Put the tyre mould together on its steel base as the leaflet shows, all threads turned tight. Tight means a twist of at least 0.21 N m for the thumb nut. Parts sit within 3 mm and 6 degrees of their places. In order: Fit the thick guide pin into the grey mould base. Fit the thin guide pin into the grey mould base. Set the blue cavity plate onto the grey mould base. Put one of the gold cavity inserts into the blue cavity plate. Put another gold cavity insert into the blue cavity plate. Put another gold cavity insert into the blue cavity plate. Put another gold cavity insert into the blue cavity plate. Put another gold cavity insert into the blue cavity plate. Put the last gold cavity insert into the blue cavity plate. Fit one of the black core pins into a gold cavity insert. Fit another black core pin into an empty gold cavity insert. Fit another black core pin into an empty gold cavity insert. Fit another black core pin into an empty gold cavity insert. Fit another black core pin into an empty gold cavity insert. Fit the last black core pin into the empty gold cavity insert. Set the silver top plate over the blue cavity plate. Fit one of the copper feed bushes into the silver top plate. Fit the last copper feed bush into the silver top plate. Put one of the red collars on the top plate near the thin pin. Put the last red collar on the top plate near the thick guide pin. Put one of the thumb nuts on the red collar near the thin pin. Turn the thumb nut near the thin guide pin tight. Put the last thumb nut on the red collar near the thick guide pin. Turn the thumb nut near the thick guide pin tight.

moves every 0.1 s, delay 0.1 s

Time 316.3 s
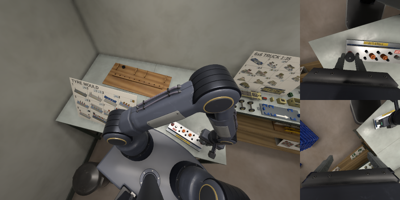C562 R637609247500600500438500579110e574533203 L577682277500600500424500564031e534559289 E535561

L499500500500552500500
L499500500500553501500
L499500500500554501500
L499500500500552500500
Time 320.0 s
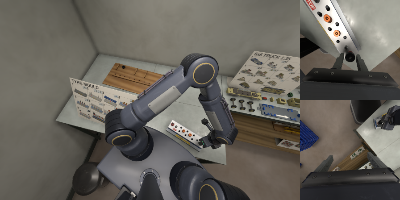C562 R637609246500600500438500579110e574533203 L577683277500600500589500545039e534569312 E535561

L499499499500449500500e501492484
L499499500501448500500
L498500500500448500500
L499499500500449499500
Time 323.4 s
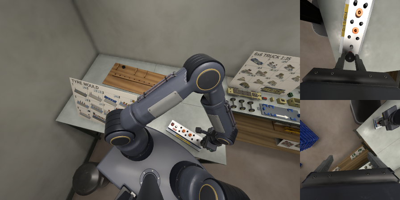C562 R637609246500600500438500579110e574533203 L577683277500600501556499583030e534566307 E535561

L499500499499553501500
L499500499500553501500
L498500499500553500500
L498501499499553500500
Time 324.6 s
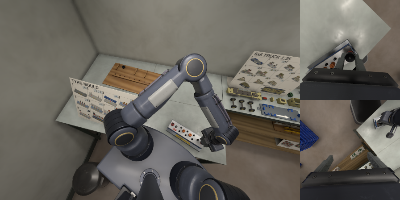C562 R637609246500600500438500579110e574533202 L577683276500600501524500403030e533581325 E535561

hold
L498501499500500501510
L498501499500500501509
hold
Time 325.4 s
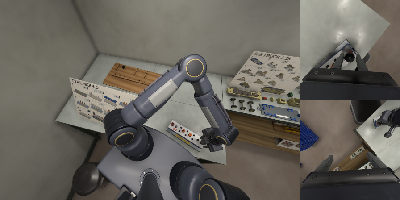C562 R637609246500600500438500579110e574533203 L577683276500600500521500402039e534581325 E535561

L499499500500450500500
L499499501500449500500
L499499499500449499500
L498500499500449500500
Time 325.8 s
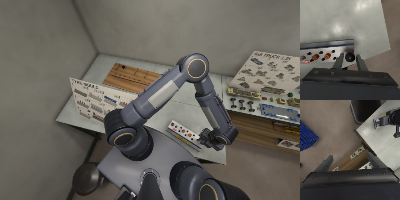C562 R637609246500600500438500579110e574533203 L577683277500600500578500437039e534577322 E535561

L499499500500449500500
L499499500501449500500
L499499500501449500500
L499499500500449499500e501491487
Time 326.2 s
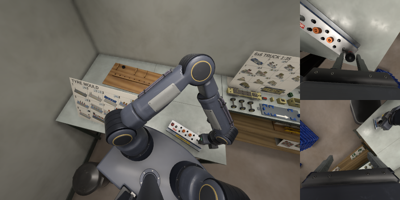C562 R637609246500600500438500579110e574533203 L577683276500600500600500509039e534572315 E535561

L499499500500450499500
L498500500500449500500
L499499500500449500500
L499499500500450500500
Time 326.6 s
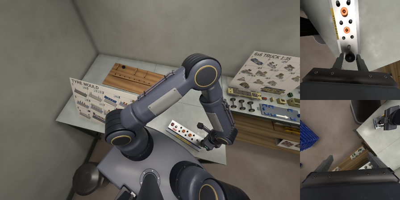C562 R637609247500600500438500579110e574533203 L577683277500600500565500576039e535567309 E535561

L499499499500449499500
L499499499500450499500
L498499500500450500500
L498500500500448500500
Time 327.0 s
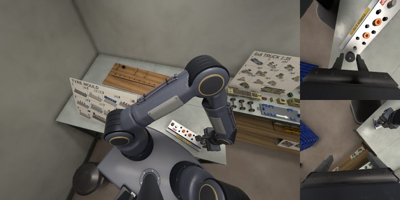C562 R637609247500600500438500579110e574533203 L577683276500600500495500600039e534563300 E535561

L499500500500449500500
L499499500500450500500
L499499500501449500500e500496481
L499499499501453500500
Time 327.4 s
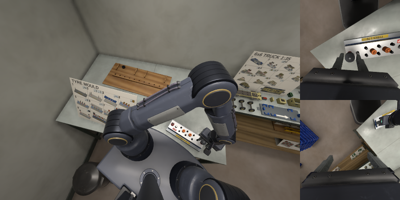C562 R637609247500600500438500579110e574533203 L577683277500600500426500567039e535560291 E535561

L499500499500470499500
hold
L498499501500499500500
hold
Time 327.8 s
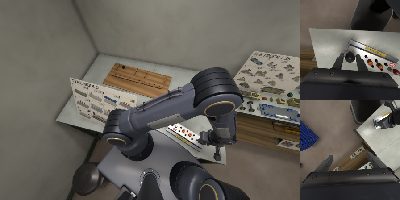C562 R637609247500600500438500579110e574533203 L577683277500600500404500528039e534559286 E535561

hold
L499500499500500500461
hold
hold
hold
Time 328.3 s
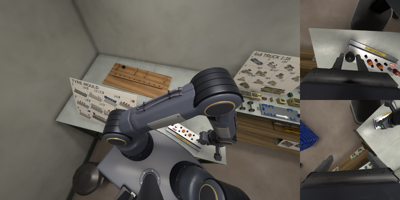C562 R637609247500600500438500579110e574533203 L577683277500600500404500528037e535559286 E535561

hold
hold
L499499500500504500500
L498499500500522500500
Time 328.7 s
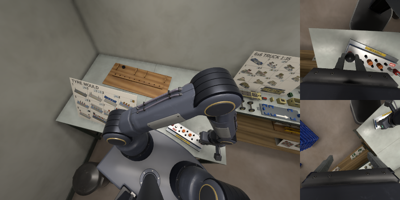C562 R637609247500600500438500579110e574533203 L577683277500600500404500529030e535559286 E535561

L498499500500541500500
L499499500500549500500
L499499500500550500500
L499499500500550500500
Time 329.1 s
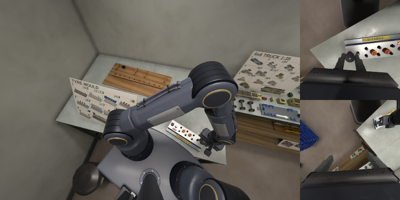C562 R637609247500600500438500579110e574533203 L577683277500600500437500578030e535560292 E535561

L499499500500551501500
L499499500500550501500
L499499500500551500500
L499499500500552500500
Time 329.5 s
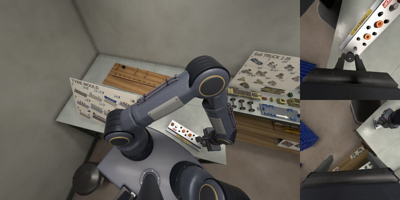C562 R637609247500600500438500579110e574533203 L577683277500600501509499600030e535563301 E535561

L499499499500550500500
L499500499500550501500
L499500499500551501500e500514522
L499500499499551501500
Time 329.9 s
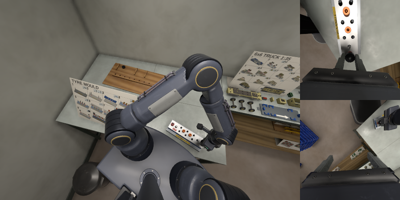C562 R637609246500600500438500579110e574533203 L577683277500600501576499565030e535567309 E535561

L499500499499551501500
L498500499499552500500
L498500499499548501500
L498500499499538501500
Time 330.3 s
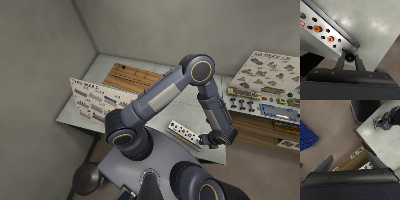C562 R637609246500600500438500579110e574533203 L577683277500600501600500495030e534573317 E535561

L498500499500525500500
L498500499500519500500
L498500499500518501500
L498500499500518501500
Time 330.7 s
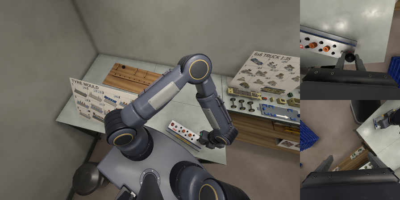C562 R637609246500600500438500579110e574533203 L577683277500600501590500457030e534575320 E535561

L498500499500518501500
L498500499500518501500
L498499499500517500500
L498499499500513500500
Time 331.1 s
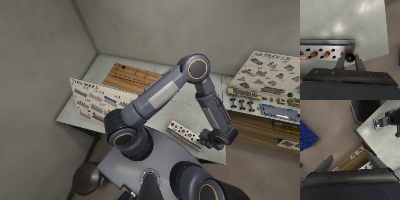C562 R637609246500600500438500579110e574533203 L577683277500600501576500435030e534577321 E535561

L498499499500509501500
L499499500500498500500
hold
L499499500
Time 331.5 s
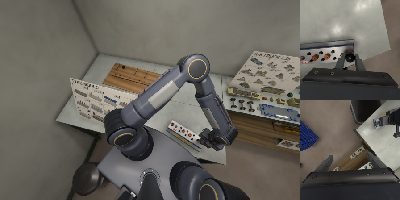C562 R637609246500600500438500579110e574533203 L577683277500600501572500431030e534578322 E535561

hold
hold
L499499500500502500500
L499499500500505500500
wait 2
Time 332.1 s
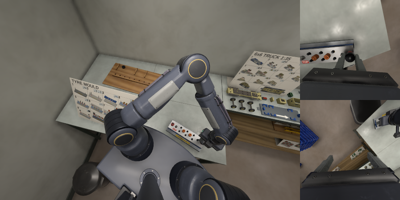C562 R637609246500600500438500579110e574533203 L577683277500600501571500429030e534578322 E535561

L499499500500502500510
hold
hold
hold
hold
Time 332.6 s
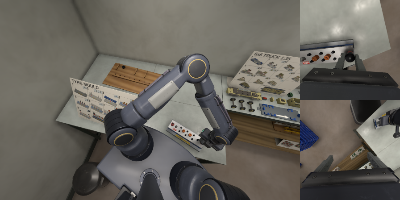C562 R637609246500600500438500579110e574533203 L577683277500600500570500428032e534578322 E535561

hold
L498498500
L498492500
L497485501
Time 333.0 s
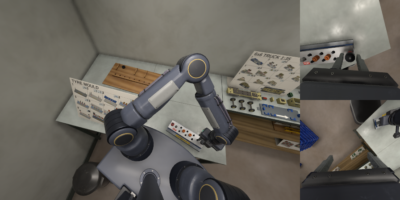C562 R637609246500600500438500579110e574533203 L577683277500600500569500428040e534578322 E535561

L490480510
L482478520500499499500
L474484531500496499500
L467492539500494500500
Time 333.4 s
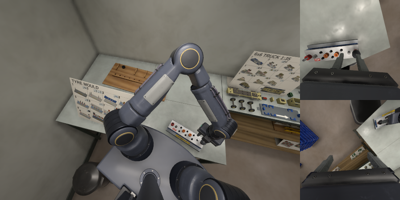C562 R637609247500600500438500579110e574533203 L572674283501600501570500428040e527571326 E535561

L463497543500493501500
L464499542500492500500e461491525
L464500544501491500500
L464500544501491500500
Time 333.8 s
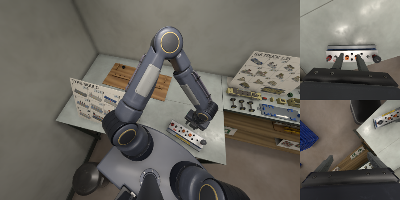C562 R638609246500600500438500579110e574533203 L557673301501600501578500437040e511565337 E535561

L463500544501491500500
L463500543501491500500
L463499543501490499500
L464499543501490499500
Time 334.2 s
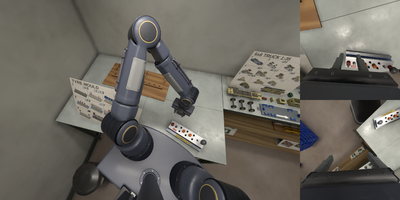C562 R638609246500600500438500579110e574533203 L542673321501600502586500448040e493561343 E535561

L465500543501490500500
L465500542501490500500
L465499543501489500500
L463499544501489500500
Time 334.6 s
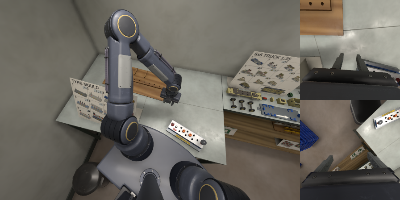C562 R638609246500600500438500579110e574533202 L527673340502600503593500462040e475558345 E535561

L464499543501489500500e466500499
L465500543502489500500
L465500542502489500500
L465499542501489500500
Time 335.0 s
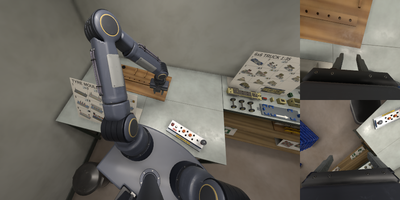C562 R638609246500600500438500579110e575533202 L511674359501600505598500478040e460557344 E535561

L464499543501489500500
L464500542501489500500
L465500542502490500500
L465499543502490500500
